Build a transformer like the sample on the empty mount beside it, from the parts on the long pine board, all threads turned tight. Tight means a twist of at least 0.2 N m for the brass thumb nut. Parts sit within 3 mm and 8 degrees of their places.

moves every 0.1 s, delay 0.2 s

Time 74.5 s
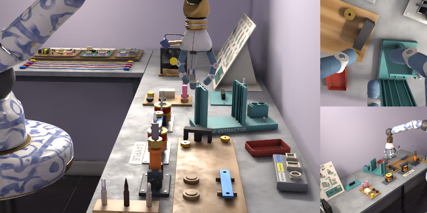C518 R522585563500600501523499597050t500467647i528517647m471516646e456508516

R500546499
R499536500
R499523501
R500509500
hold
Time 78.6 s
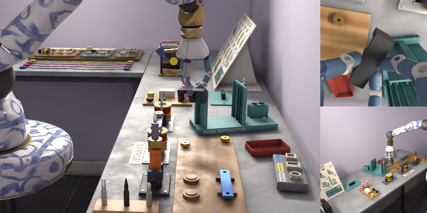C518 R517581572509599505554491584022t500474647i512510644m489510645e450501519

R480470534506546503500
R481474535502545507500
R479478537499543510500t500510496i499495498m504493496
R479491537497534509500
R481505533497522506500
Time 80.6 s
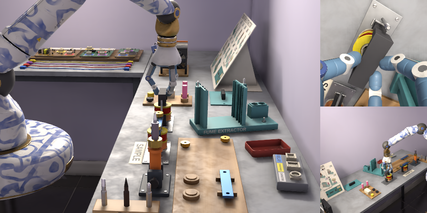C518 R500598601498600506600503491022t500474647i513509644m489509644e451507539

R500506499i500496499
R500510499
R500514500t500508497i500497499m502495498
R500512500t500503499i500499500m501498499
R500506500t500499500i501500500m499500500
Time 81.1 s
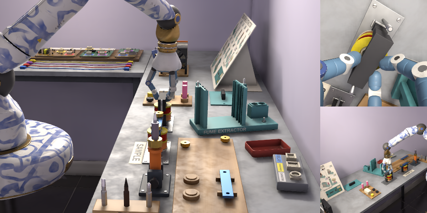C518 R500603601498600506600503491022t500474647i513509644m489509644e453509540

R499502500t500499500i501501500m499500500
Rt500498500i502501500m498501500
Rt500498500i503501500m497501500
Rt500495500i507503501m492503501
Rt500495500i509504502m489504502
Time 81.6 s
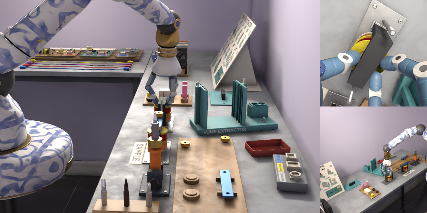C518 R500605601498600506600503491027t500471647i515510644m487510645e453509540

Rt500495500i508504502m490504502
Rt500500499i506502502m490504502
Rt500503500i504501501m490504502
R501493498t500504500m490504502
R501480497t500500501i501500500m492502502
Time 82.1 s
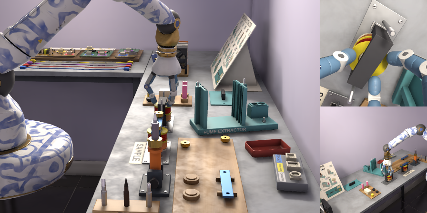C518 R499605601498600506600503491042t500467646i524514647m478514645e453509540

R504469487t500501500i499500500m499500500
R508464473501500498500t500504499i495497498m507496498
R512471459503500493500t500503500i499500500m504499500
R514484447505500487500t500503499i497498499m503499499
R515498442505500482500t500500501i502501501m500500501
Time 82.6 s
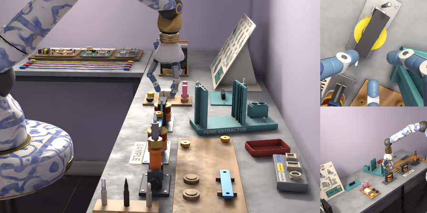C518 R503590590503600509600498491040t500471646i523513646m475514646e446500531

R516507442504501479500
R516510443502501480500t500499500
R516511443499501484500
R517512443496501490500
R517513443494500495500e504502483
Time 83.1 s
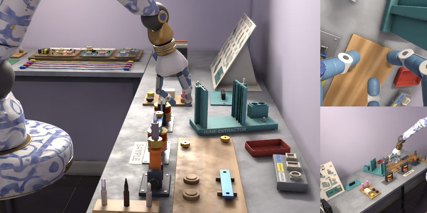C518 R513593558536592514593465489041t500471647i524514647m475514647e431489518

R518512444494500498500
R518512444494501501500
R518512444494501507500
R519511445494500513500
R520511444496500518500
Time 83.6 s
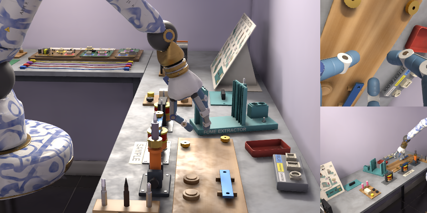C518 R523600526536593504593464492041t500471646i524514647m475514647e437493506

R520513444498500522500
R519515447499500520500
R518517449500500514500
R514517459500500508500
R509517473
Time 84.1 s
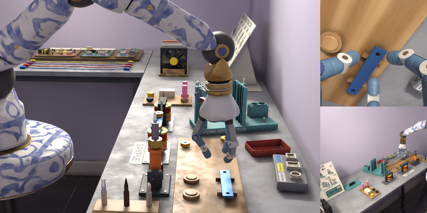C518 R533608496503600501600497494041t500471646i524514647m475514647e456513492

R505512486
hold
hold
hold
hold
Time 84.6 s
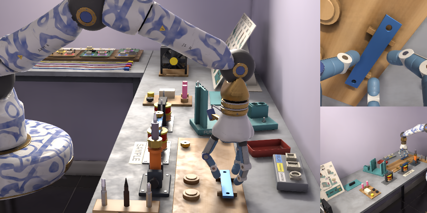C518 R535613488500600500600500494041t500471646i524514647m475514647e460520489

R500504499500501500500
R500508498
R500510499
R499509500t500502500i497498500m504498499
R499507500t500504500i495497500m505497499
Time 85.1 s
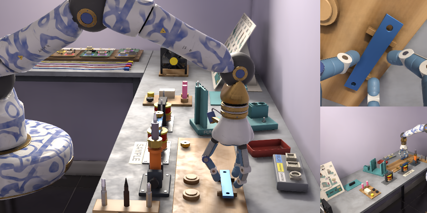C518 R535616488500600500600500493041t500471646i524514647m475514647e460521488

R500504500t500504500m505497500
Rt500504500i495497500m504498500
R500500500t500499500i498499500m504498500
Rt500499500i500500499m505497500
hold
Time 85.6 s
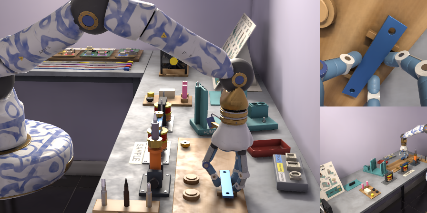C518 R535618488500600500600500493032t500474647i519512647m480512647e461522488

Rt500501500i499499500m501499500
Rt500505499i495496499m503497498
Rt500509497i490494497m507495496
Rt500510496i489493495m510493494
R500498501i492494496m508494495
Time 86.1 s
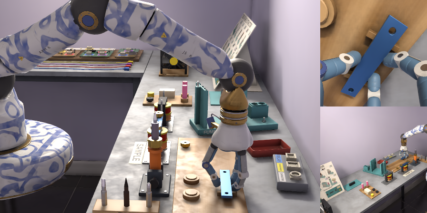C518 R535618488500600500600500493027t500474647i516510646m484510646e461522488

R498490507t500511496i495493497m506493497
R495482517500500499500t500510497i494494497m506494497e492485505
R490478532499500495500e485473511
R487479545499500491500
R483481554500500485500
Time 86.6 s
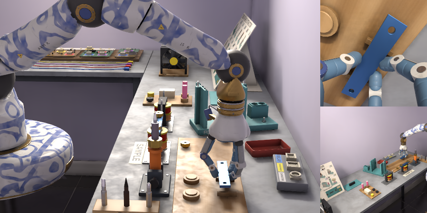C518 R533612495503600500600496493020t500474647i511510644m490509644e457515491

R482484556501500480500
R481486556503500479500
R482488556504500482500
R483489557505499488500
R484488558506499495500
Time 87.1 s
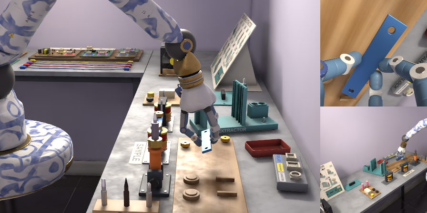C518 R525603526537593502593463492019t500474647i510509644m490509644e440494508

R485488556506499499500
R485488556506498501500
R485488557505498504500
R485488557504499507500
R486488557501499512500e513508513
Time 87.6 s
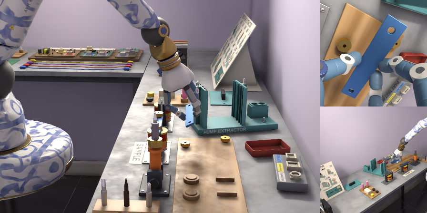C518 R516596558539591513592462491019t500474647i510509644m490509644e434490519

R487487557497499517500e524515517
R487489558494499520500
R487492558492499520500
R486497557492500515500
R487503551494500509500
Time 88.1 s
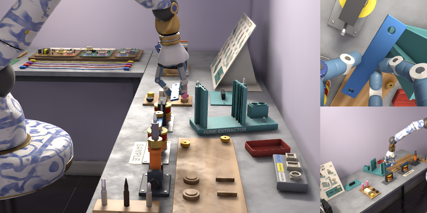C518 R507591590509599506599491493019t500474647i510509644m490509644e447500533

R491510535497500504500
R495515519
R498510507
R500503502
hold
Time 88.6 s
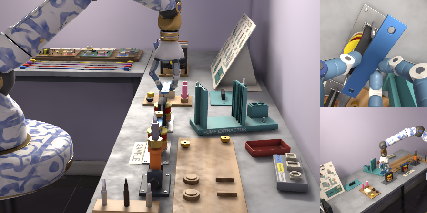C518 R502596607500600500600500493019t500474647i510509644m490509644e452511546

hold
R498501496501500502500
R497502492501500503500
R497503490500500503500
R495503490500500504500
R495503490501500504500
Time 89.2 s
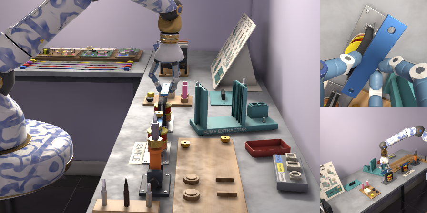C518 R502597605498600501600502493019t500474647i510509644m490509644e453510544

R497503491501499503500
R498503495500499502500
R499504499
R500505500
R500506500
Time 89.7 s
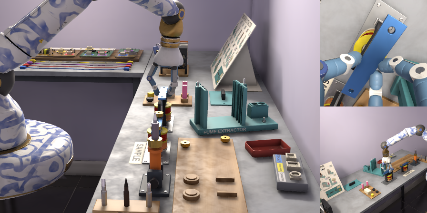C518 R500599601492600502600508494019t500474647i510509644m490509644e454510542

R500508500
R500508500t500508497i498496498m503496498
R500507500t500503499i499499499m501498499
R500504500t500499500i501500500m499500500
R500502500t500499500i501500500m498500500
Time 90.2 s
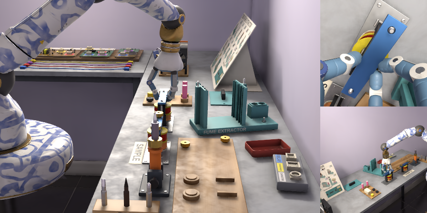C518 R500603601492600501600508494020t500474647i510510644m491510644e455512542

Rt500498500i502501500m498501500
Rt500498500i503501500m497501500
Rt500495500i508504501m492504501
Ri511504502m489504502
Rt500499500i511503502m490503502
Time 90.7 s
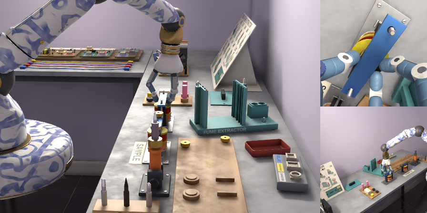C518 R500604601492600501600508494025t500471647i512511644m488511644e455512543

Rm492502502
Rt500493502i512505503m488505503
Rt500475504i525514505m475514505
Rt500463502i538521503m462521502
Rt500460498i539522498m461522498
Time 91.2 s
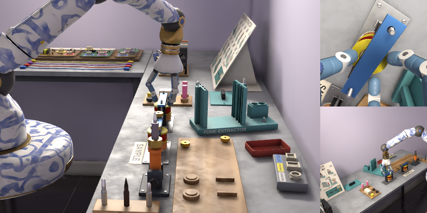C518 R500604601492600501600508494051t500464648i527516648m472517648e455512542

Rt500474496m473515495
Rt500484496
hold
Ri502501499
Rt500500499
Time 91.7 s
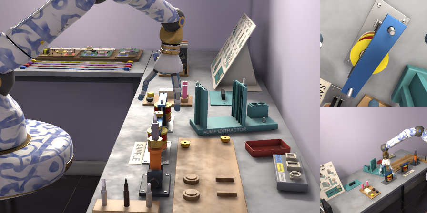C518 R500604601492600501600508494142t500419647i570540647m430541647e455512542

R501494497t500511500i496498499m504497500
R502484491t500514500i491495500m509494500
R504475481501495497500t500512500i490494500m510494500
R506469470504484490500t500508500i490494500m510495500
R507469463506473485500t500506500i491494500m510495500e473465460
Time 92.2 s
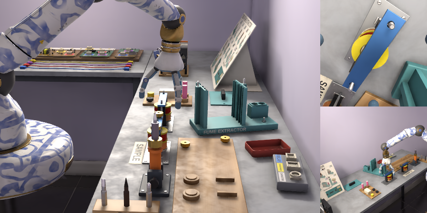C518 R501599598493600502600507495131t500429647i564537647m436537647e452508539

R507471462504464482500t500505500i491494500m510494500e469468459
R508473462500458483500t500505500i490494500m510494500
R509474460494454488500t500506500i490495500m510494500
R510475459490454496500t500507500i490495500m510494500
R512477459488454504500t500508500i490495500m510494500
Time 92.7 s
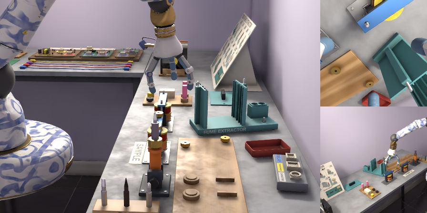C518 R505583578518598511581479554102t500438647i550528647m450529647e437492519

R512483459489458509500t500508500i490494496m510494496
R513492457491464512500t500508500i490494492m510494491
R511508461494475510500t500508500i490494489m510494488
R508530472497488506500t500510497i490494489m510494489
R504547483t500512492i491495493m509495494e518515489
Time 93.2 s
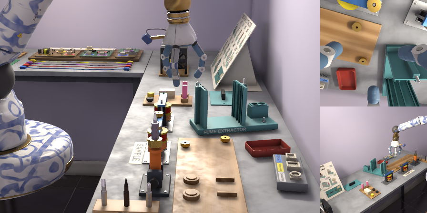C518 R512574555503600502520497598070t500450647i534520642m466519641e444497508

R502556494t500512489i497498496m504498497e518516493
R500559499t500512489i498499499m503499499e519518498
R499559500t500510493i498499500
R499551500t500503502i496498499m503498499
R499537500t500493505i499499500m501499500
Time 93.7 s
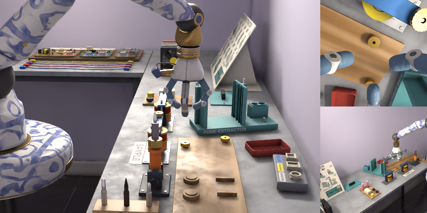C518 R513602549499600500514500599043t500468635i525515633m476514632e454507505

R499523501t500497500
Rt500502495
R500501500t500506495
hold
Rt500503499
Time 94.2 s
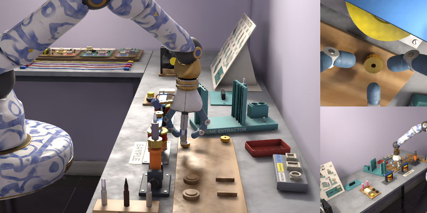C518 R513617549499600500514500599041t500469634i524513632m477513632e458511506

R500502500t500502500
R500506500
R501509500
R501509500
R500508500t500505500i496498500m504498500
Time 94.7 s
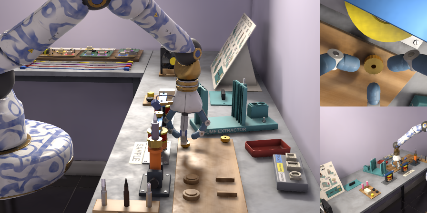C518 R513619549500600500514500599038t500473632i524513632m477513632e459512506

R499506500
R500503500i496498500m504498500
R500501500t500503500i496498500m504498500
Rt500503500i496498500m504498500
Rt500503500i496498500m504498500
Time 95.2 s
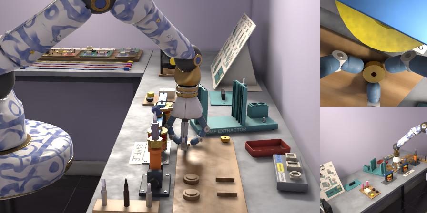C518 R513622549500600500514500599029t500478632i520511633m481511632e460514506

Rt500503500i499500500m504497500
Rt500500499i498499499m502499499
Rt500502497i494496496m505497496
Rt500505496i491494494m508495494
hold
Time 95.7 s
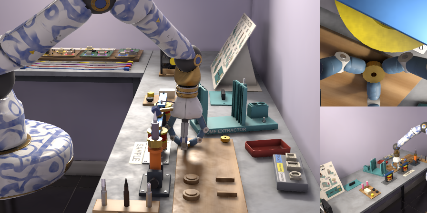C518 R513622549500600500514500599024t500480633i518511633m484509633e460514506

R500493500
R500480500
R500464501
R499449501
R496444507500496499500
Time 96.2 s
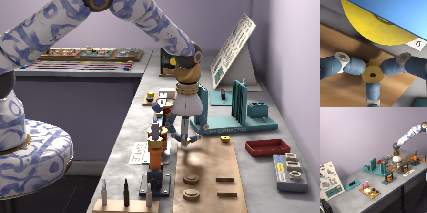C518 R513616549500600500515500599022t500480632i516509632m484508632e457510506

R492449517500486497500e481481501
R489462524500473496500
R488478524501460495500
R489490522500452495500
R490497521499450495500
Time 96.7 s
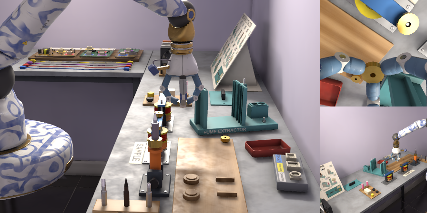C518 R510591557505600501485500599022t500480632i516509632m484508632e447500506

R490499521498451495500
R490500521497451497500
R490502521496450498500
R490503521496449499500e516516498
R490503521495450501500e519519501
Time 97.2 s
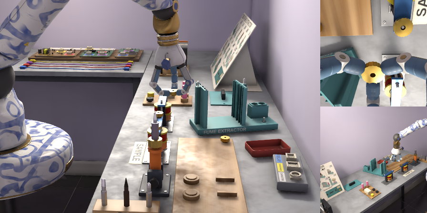C518 R504590569511599505411507545022t500480632i516509632m484508632e450503505

R491504521495450502500e521520507
R490505523495451503500e521521512
R488507526495453505500
R489510525496464504500
R491514521498481502500
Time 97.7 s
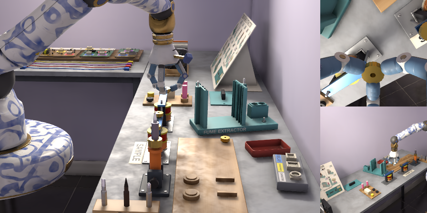C518 R498592581504600502412504452022t500480632i516509632m484508632e461514509

R493513514
hold
R498501501
hold
hold
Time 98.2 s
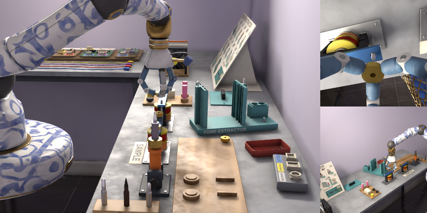C518 R494598589500600499427500432022t500480632i516509632m484508632e464518515

R501500500t500507496i491494494m510496493
R503502499500499500500i491493494
R504503499
R504504498
R503504498m509495495
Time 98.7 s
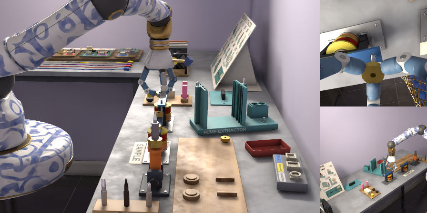C518 R495599589500600500427500431021t500480631i517508632m485509631e465519515

R502503499
R500503500
R500503500
R500504500
R500505500
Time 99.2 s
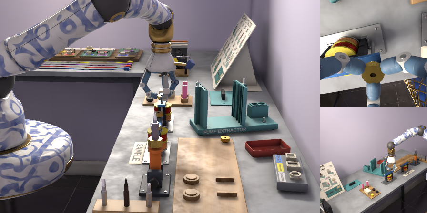C518 R496601588500600499427500431021t500480631i517508632m485509631e465520515

R499505500
R500504500
R500503500
hold
R500499500
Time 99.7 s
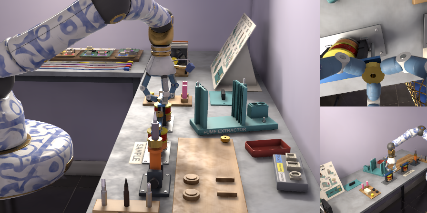C518 R496603588501600500427500431021t500480631i517508631m485509631e466520515

hold
Ri490495494
R500500500
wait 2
R500500500500525500500
R500500500500550500500
R500500501500558500500t500506497m508494495
R500500501500558500500
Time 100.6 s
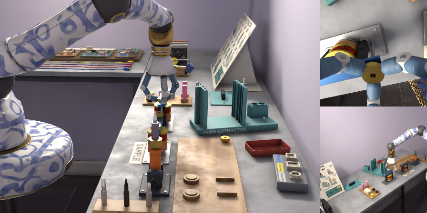C518 R496603588500600500412500453021t500480631i517509631m485509631e464517517

R500500500500558500500e492489509
R500501501500558500500
R500501500499559500500
R500500501499558500500
R500501500499559500500
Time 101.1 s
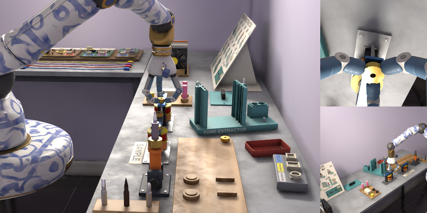C518 R496603589500600500418500557021t500480631i516509631m485508631e459510522

R500501500499559499500e491492511
R500501500499559499500
R500500500500558500500
R500501500500558500500
R500501500499558500500
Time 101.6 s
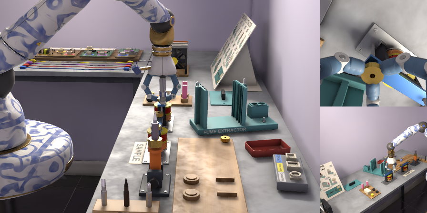C518 R497603589500600500517500599021t500480631i516509631m484508631e453505529

R500501499499559500500
R500501499499558499500
R499501499499558499500i492495495
R499501500500558500500
R499501499500558500500e493497509
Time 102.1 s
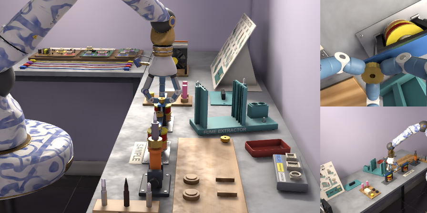C518 R497603589500600500596500529021t500480631i516509631m484508631e447502536

R499501499499558500500
R499501500499558500500
R499501500499559499500
R499501500499559499500
R499501500499558500500
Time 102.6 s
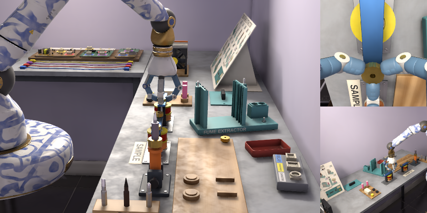C518 R497603588500600500568501427021t500480631i516509631m484508631e442500542

R499501500499558500500
R499501500499558500500t500505498i494496497m507496496
R499501500499558500500t500502499i498499499m503499499e494500510
R499501500499551500500t500499500i500501500m499500500
R500501500499509500500i500501500m499500500
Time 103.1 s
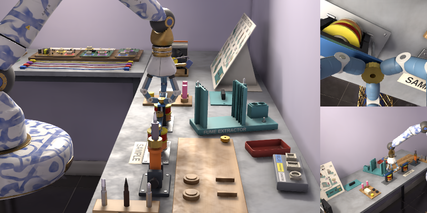C518 R496603588500600500464500407021t500480631i516509631m485508631e438500548

R500501500500464500500t500498500i501501500m498500500
R500501500501445500500t500498500i502501500m498501500
R500500500501441500500t500496500i503501500m497502500
R500499500500442500500t500498499
R500500500500441500500t500499500m497502500
